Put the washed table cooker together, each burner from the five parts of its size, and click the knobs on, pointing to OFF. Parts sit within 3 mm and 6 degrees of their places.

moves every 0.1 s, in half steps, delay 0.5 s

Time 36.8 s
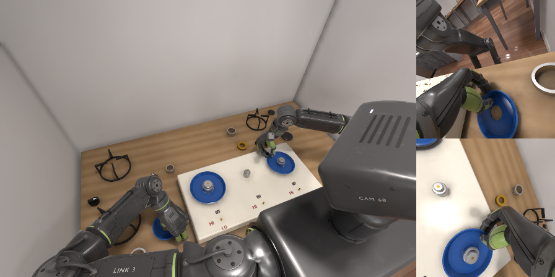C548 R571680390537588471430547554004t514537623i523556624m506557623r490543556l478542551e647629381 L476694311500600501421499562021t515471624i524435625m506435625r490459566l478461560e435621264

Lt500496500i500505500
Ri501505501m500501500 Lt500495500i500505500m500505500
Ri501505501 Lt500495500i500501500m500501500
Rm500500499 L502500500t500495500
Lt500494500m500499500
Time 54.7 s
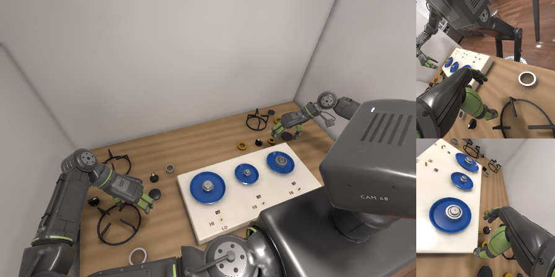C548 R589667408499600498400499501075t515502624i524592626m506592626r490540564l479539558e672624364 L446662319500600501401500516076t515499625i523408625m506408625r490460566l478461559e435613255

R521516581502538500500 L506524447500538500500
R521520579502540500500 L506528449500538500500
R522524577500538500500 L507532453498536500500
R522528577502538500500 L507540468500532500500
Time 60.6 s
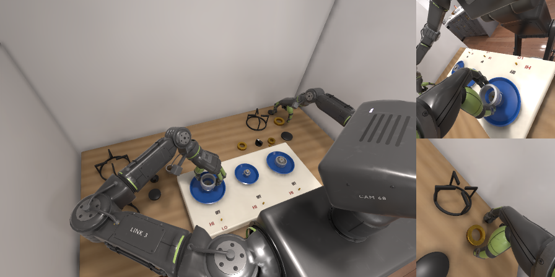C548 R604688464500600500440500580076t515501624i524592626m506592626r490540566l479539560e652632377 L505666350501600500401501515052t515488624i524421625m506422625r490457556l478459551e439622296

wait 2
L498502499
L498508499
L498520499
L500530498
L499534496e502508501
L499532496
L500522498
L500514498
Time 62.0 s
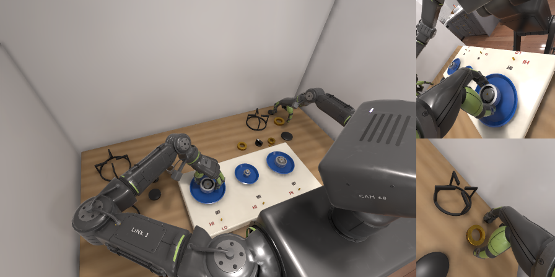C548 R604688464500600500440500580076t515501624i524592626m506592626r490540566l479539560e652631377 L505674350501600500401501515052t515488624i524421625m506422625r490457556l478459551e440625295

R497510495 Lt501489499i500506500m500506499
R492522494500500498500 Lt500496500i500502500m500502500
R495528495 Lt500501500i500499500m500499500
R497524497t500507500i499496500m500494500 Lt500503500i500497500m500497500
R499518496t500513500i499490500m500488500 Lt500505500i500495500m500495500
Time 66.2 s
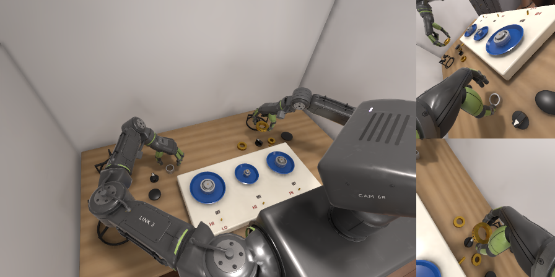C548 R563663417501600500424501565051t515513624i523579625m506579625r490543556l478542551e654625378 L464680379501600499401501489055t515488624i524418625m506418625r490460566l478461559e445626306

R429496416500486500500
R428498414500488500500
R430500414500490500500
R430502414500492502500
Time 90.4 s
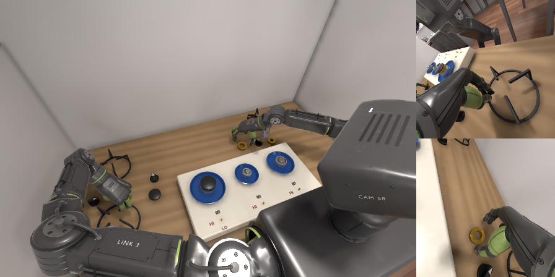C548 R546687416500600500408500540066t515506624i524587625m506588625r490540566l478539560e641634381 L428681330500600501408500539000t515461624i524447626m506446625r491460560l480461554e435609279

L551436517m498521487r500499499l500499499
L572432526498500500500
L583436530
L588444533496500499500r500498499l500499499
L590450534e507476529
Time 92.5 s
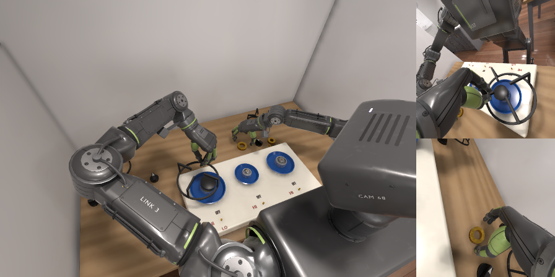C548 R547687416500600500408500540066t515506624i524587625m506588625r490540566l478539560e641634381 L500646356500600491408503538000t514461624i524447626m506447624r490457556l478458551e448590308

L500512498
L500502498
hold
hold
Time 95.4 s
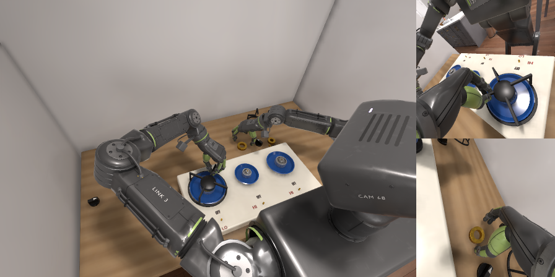C548 R547687416500600500408500540066t515506624i524587625m506588625r490540566l478539560e641634381 L509666360498599487405502533000t514461624i524448626m507446624r490457556l478458551e452597317

Rt500511500i500489500m500488500 Lt501505500i499492500m500494501r500502506l500501504
Rt500499500i500495500m500495500 Li500498500r500501504l500501503
Rt500500499i500499500m500499500 Ll501500506
Rt501507499i499498500m500498499r500500498l501500498 Lt500499500i500502500r500499504
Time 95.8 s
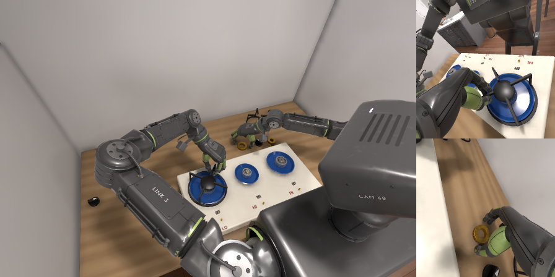C548 R547694416500600499408501540060t515509624i524584625m506585625r490540566l478539560e640636381 L509666360498599486405502532006t514465625i524444626m507443625r490457556l478458551e452597317

Rt501515498i499496499m500496498r500500497
Rt501515498i499495499m500495498l501500497 Lm499500500r500500502
Rt501516498i499492499m500492498r500500497l501500497 Lr500500502
Rt501514498i499491499r500500497 Lr500501501
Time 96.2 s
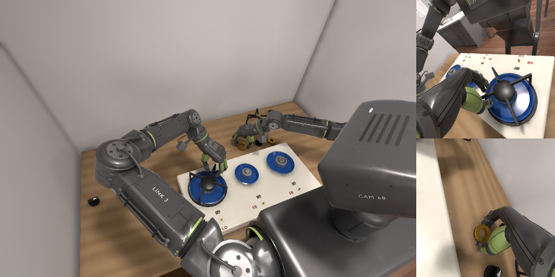C548 R546695416500600499408500540044t515515625i524574626m506574626r490540566l478539560e640637381 L509666360498599486405502532022t515472624i524434626m507435626r490460561l478460555e452597317

Rr500500497l500500498
Rr500500497l500500498
R500498498
R497498497r500501497l500501498
hold
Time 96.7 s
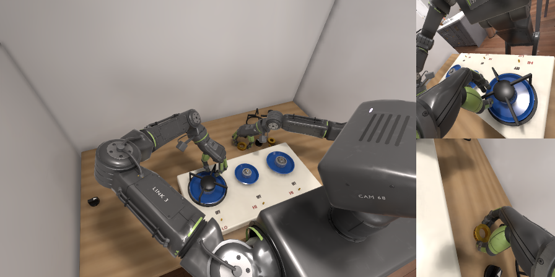C548 R546695416500600499408501540042t515518624i524575625m506575625r490540563l479539557e640637381 L509666360498599486405502532021t515471624i524436626m506435626r490459565l479460559e452597317

hold
Rr499501499l500501498
hold
R501488498 L501488498
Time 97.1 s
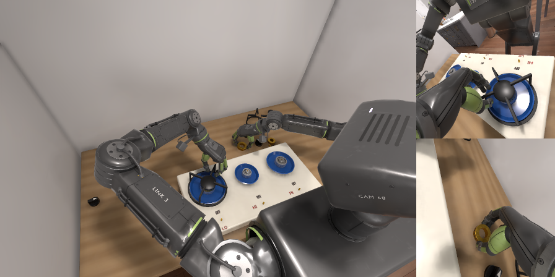C548 R546695416500600499408501540041t515517624i523574626m506574625r491540559l479539554e640637381 L509666360498599486405502532021t515471624i524436626m506435626r490460566l479460559e452597317

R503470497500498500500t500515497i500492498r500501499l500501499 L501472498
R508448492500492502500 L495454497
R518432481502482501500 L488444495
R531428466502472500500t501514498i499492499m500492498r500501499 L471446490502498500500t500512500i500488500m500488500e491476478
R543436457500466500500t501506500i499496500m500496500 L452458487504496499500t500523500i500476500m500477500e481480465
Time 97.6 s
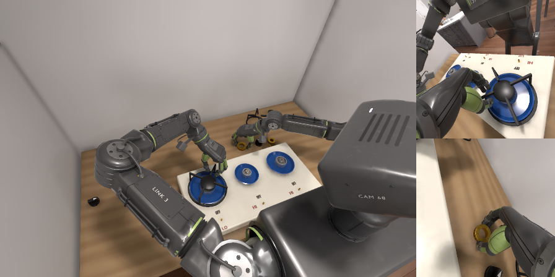C548 R546695416500600499408501540041t515517624i523574626m506574625r490541557l478541551e640637381 L509666360498599486405502532021t515471624i524436626m506435626r490460566l479460559e452597317

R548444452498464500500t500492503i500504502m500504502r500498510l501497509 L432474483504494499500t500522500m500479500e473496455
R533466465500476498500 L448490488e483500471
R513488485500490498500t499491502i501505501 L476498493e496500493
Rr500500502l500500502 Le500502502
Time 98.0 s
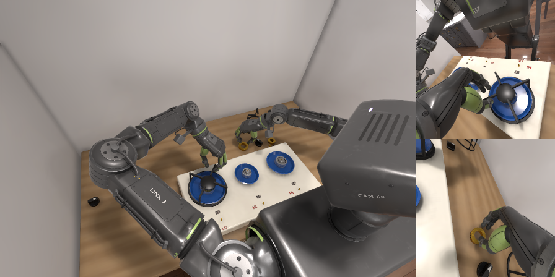C548 R549684413500600500405500531021t515531622i523566624m506567624r490542556l478542551e643633381 L507656359498599487405502532021t515471624i524436626m506435626r490460566l479460559e451594315

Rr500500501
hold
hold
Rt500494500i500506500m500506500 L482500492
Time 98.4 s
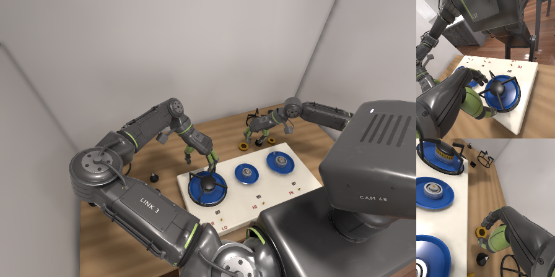C548 R557674406500600500401500512026t516527624i523568626m506569625r490540563l479539557e652627378 L497652357499599489404502529065t515493624i524413626m506413626r490460566l479460559e446591306

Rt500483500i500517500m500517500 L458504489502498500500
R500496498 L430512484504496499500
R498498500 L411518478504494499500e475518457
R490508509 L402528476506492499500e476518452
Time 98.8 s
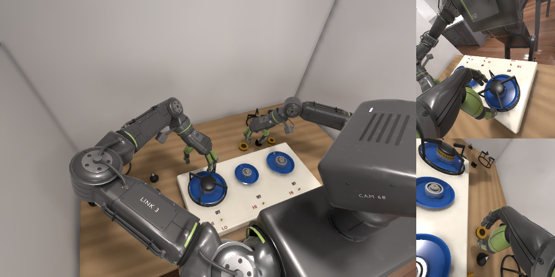C548 R557675406500600499401500511031t515524625i524570626m506570625r490540566l479539559e652627378 L496652357499599488405502530068t515495624i524412626m506412626r490460566l479460559e446592306

R480524519500502500500 L400536477506490501500e478524452
R471538532500504500500i500501500 L404548478506490501500e482528459
R466546537500506502500 L413554480508490500500e486528466
R472540531 L430562482509490502500e490526474
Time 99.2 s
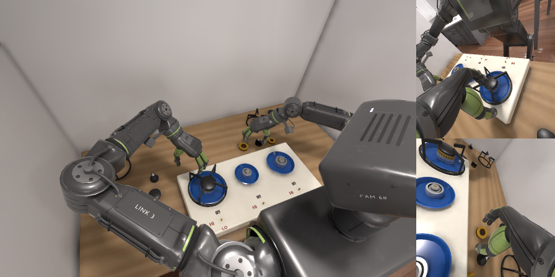C548 R557674406500600499401500511061t515509625i524585626m506585625r490540566l479539559e652627378 L485654355499600490404502528068t515495624i524412626m506412626r490460566l479460559e443594301

R482530519 L445566484507492503500
R494516508502500500500 L462568488504494501500
R500506502 L478564493502496501500
L489552496
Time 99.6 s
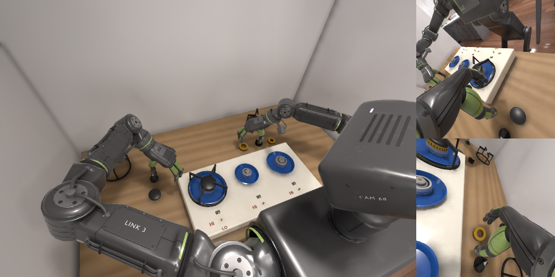C548 R552681411500600499401500513065t515506625i524587626m506587625r490540566l479539559e647630380 L464663351501600495402502521068t515495624i524412626m506412626r490460566l479460559e438599291

L498536499
L502518500
L504504499502498500500
hold
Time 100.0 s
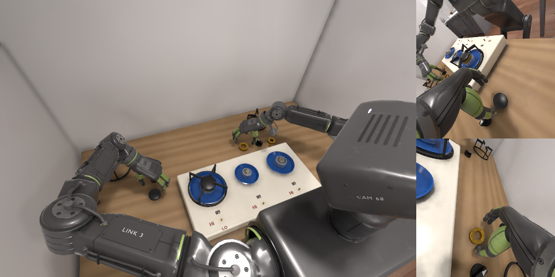C548 R548687415500600499401500514066t515506625i524587626m506587625r490540566l479539559e641633382 L453678349501600499401501515068t515495624i524412626m506412626r490460566l479460559e436605287

L501498498500500500500
hold
hold
hold
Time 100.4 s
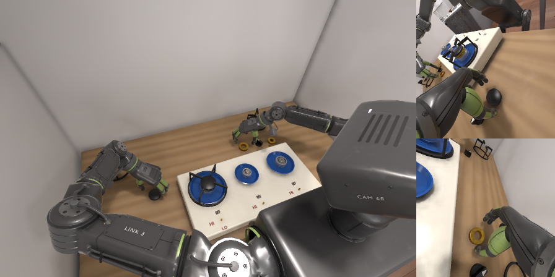C548 R548687415500600499401500514066t515506625i524587626m506587625r490540566l479539559e641634382 L452685349500600500401500515068t515495624i524412626m506412626r490460566l479460559e436609288

hold
L504498499
R504498499
L504496499
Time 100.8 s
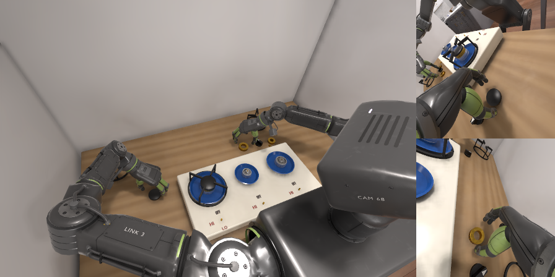C548 R548687415500600500401500514066t515506625i524587626m506587625r490540566l479539559e641633382 L452685349501600500401501514068t515495624i524412626m506412626r490460566l479460559e436609288

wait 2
R501498498
R501506498
R501518498
R501528498
R501532498
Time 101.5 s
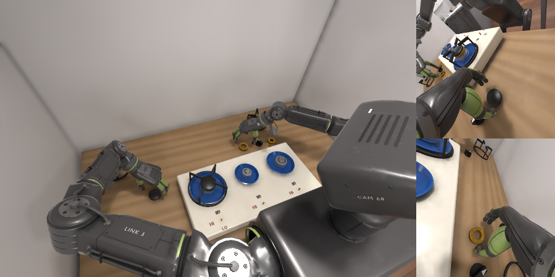C548 R548687415500600500401500514066t515506625i524587626m506587625r490540566l479539559e641633382 L452685349500600500401500514068t515495624i524412626m506412626r490460566l479460559e436609288

R502526500t500511500i500489500m500488500
R502516500
R502508500t500510500i500489500m500488500
Rt500509500
R501498498t500497500i500494500m500499500
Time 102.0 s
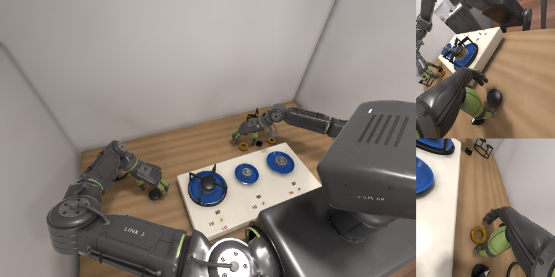C548 R548690415500600500401500514066t515506625i524587626m506587625r490540566l479539559e641635381 L452685349501600500401501514068t515495624i524412626m506412626r490460566l479460559e436609288

Rt500501499i500498499m500498499
Rt501507498i499496499m500495498r500500498l500501499
Rt501516498i499495499m500493498r500500497l501500497
Rt501515498l501500497
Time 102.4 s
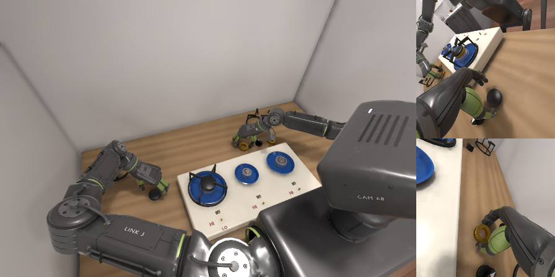C548 R548695415500600499401500514047t515515625i524578626m506577626r490540566l479539559e640637381 L452685349501600500401501514068t515495624i524412626m506412626r490460566l479460559e436609288

Rt501515498i499493499m500492499r500500497l501501497
R502498500i499492499r500500497l501500498
R502488500l500500498
R502472500r500500497l500500498
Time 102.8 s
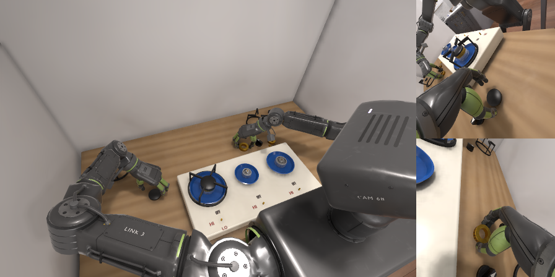C548 R548695415500600500401500514044t515515624i524574625m506574625r490540566l479539559e640637381 L452685349501600500401501514068t515495624i524412626m506412626r490460566l479460559e436609288

R503454497500496500500
R507442494500490500500r500501497l500501498
R517436484500482500500
R531434468498478500500e528470497
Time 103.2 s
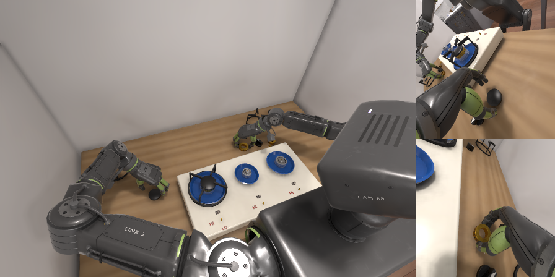C548 R548695415500600500401500514042t515517624i524574625m507573625r490540562l479540555e640637381 L452685349501600500401501514068t515495624i524412626m506412626r490460566l479460559e436609288

R546438452498476500500r499501498l500501499e545470489
R560444441500474500500e555476481
R567450435500474500500e558476476
R570454430498474500500
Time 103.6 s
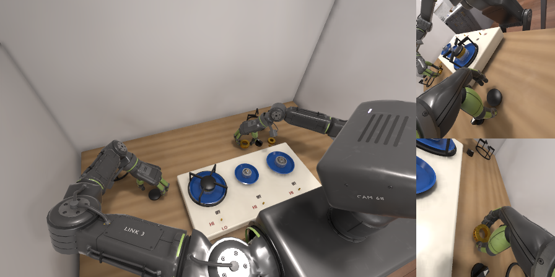C548 R549689415500600499401500512042t515517624i524574626m507573626r490540559l479540553e641634381 L452685349501600500401501514068t515495624i524412626m506412626r490460566l479460559e436609288

R570460430498474500500r500502499l500501499
R572470430498474500500
R566482433498476499500
R558496441500478498500
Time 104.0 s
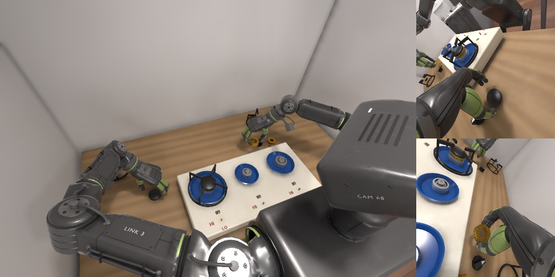C548 R557674406500600500400500493042t515517624i524574626m507573626r490541557l478541552e650628379 L452685349501600500401501514068t515495624i524412626m506412626r490460566l479460559e436609288

R543508455500484500500
R527516473498492500500
R512516489
R503510495
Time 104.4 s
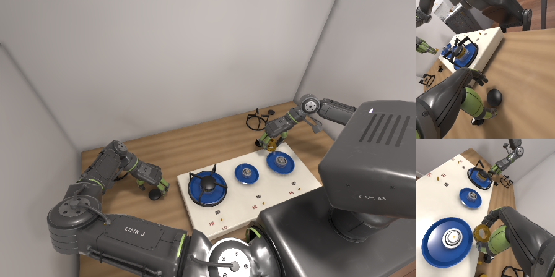C548 R570667393499600500403499476042t515517624i524574626m507573626r490543556l478542551e664624371 L452685349501600500401500514068t515495624i524412626m506412626r490460566l479460559e436609288

hold
L501498498
R501498498
hold
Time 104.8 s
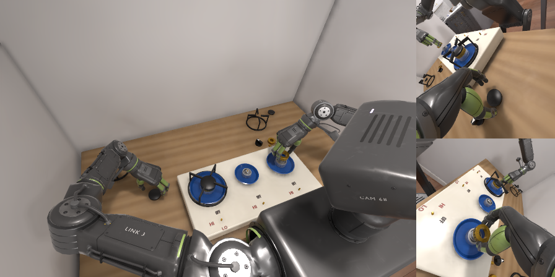C548 R581667382499600500407499463042t515517624i524574626m507573626r490543556l478542551e672622364 L452685349500600500401500514068t515495624i524412626m506412626r490460566l479460559e436609288

hold
R500502500
R500506500502500501500
R501512498
R501516498
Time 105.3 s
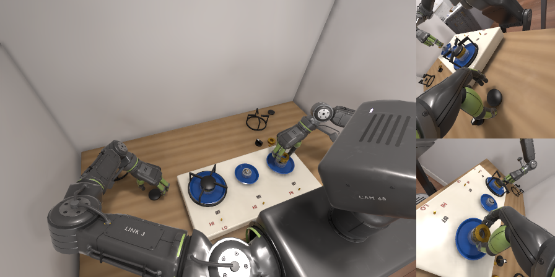C548 R582669381500600499407499463042t515517624i524574626m507573626r490543556l478542551e672622364 L452685349500600500401500514068t515495624i524412626m506412626r490460566l479460559e436609288

R501516498
R501510498
R501504498t500515498m499492497
hold
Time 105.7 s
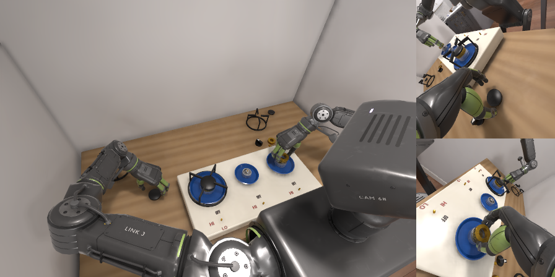C548 R582670382499600500407499463042t515517624i524574626m507573626r490543556l478542551e672623364 L452685349500600500401500514068t515495624i524412626m506412626r490460566l479460559e436609288

hold
R500500500t500508499i500497499m500496499
Rt501500500i500501500m501500500
Rt500498500i500502500m501502500
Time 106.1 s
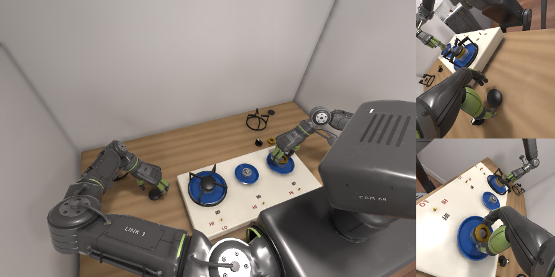C548 R582673381499600500407499463042t515517624i524574626m507573626r490543556l478542551e672624363 L452685349500600500401500514068t515495624i524412626m506412626r490460566l479460559e436609288

Rt500496500i500504500m500504500
Rt500493500i500509500m500510500r500499502l500499501
R501498498r500496504l501497503
Rt500498500i500505500m500505500r500499505l501498506
Ri500501500r500499503l501499504
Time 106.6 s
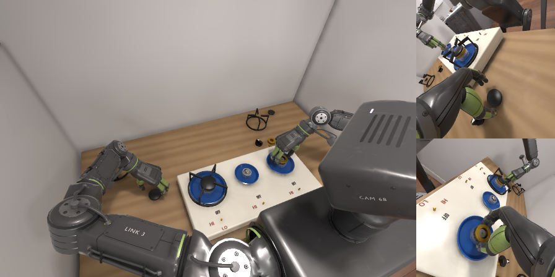C548 R582673382499600500407499463044t515515624i524575625m506574625r490543556l478542551e672624363 L452685349500600500401500514068t515495624i524412626m506412626r490460566l479460559e436609288

Rr500501505l500500502
Rt500501500l500500502
R501488498
R502472500r500500502
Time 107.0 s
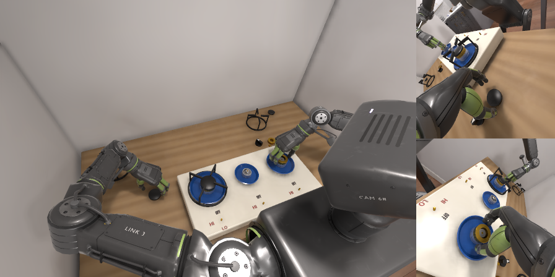C548 R582674382499600500407499463059t515509625i524583626m506583625r490541558l478540553e672624363 L452685349500600500401500514068t515495624i524412626m506412626r490460566l479460559e436609288

R503462512500506500500l500500502
R504464532500516500500
R504478552500526500500t500501500i500499500m500499500r500499501
R506496567500534500500e497492505
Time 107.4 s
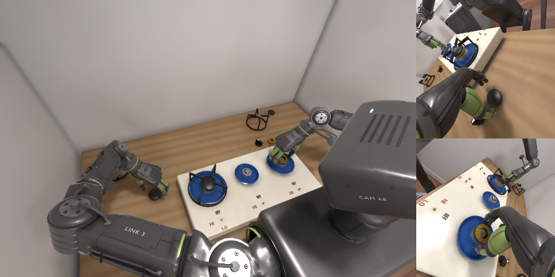C548 R582673382499600500407499463058t515510624i524583626m506583625r490541564l478540557e672624363 L452685349500600500401500514068t515495624i524412626m506412626r490460566l479460559e436609288

R507508574500538500500l501499501
R508516578500538500500
R505522575500538500500
R507526572500538500500
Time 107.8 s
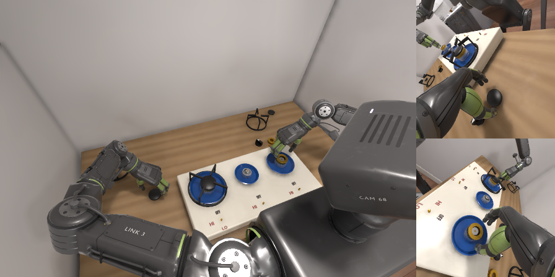C548 R582667386499600500405499470058t515510624i524583626m506583625r490541565l478540559e672622364 L452685349500600500401500514068t515495624i524412626m506412626r490460566l479460559e436609288

R506532570502538500500
R506538568502538500500
R505542563500536500500
R505546556500532500500
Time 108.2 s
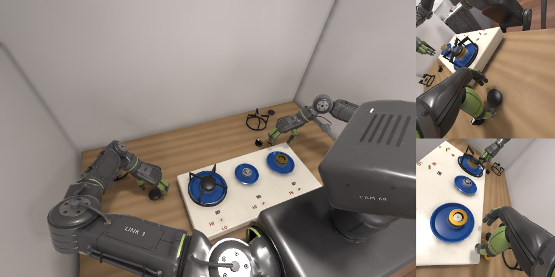C548 R584669403499600499400499497056t515511625i524582626m506582625r490540566l479539560e671622365 L452685349500600500401500514068t515495624i524412626m506412626r490460566l479460559e436609288

R504546542502522500500
R503538522502512500500
R502522508
R500510502
